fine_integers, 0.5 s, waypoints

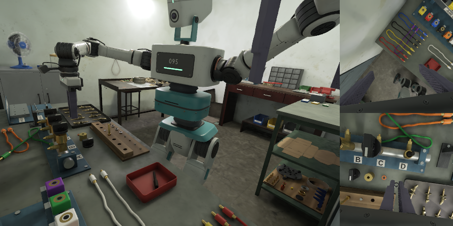R 474 -269 918, -1 0 -100, -21 -98 0, 11. L 464 464 1175, 0 0 -100, 59 -81 0, 128. Base. Camera 811 461 1195, -78 -54 -32, -59 81 8
47379,-26916,91772,31189,-3393,-78,1113,46365,46375,117509,-29850,-9728,-45,12800,0,0,0

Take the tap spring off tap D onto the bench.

46920,-26559,85643,31179,-3393,-5,2413,46368,46373,117506,-29847,-9727,-53,12800,-7,-1,0
